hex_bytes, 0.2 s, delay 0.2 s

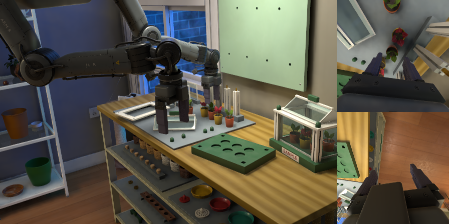R -12 379 1009, 0 100 0, -59 0 -81, 94. L 171 532 1710, 0 100 0, 70 0 71, 58. Base. Camera 643, -2 32 95, 100 7 0

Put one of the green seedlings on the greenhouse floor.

8008008008008008000007FF7FE952800800800620800800800
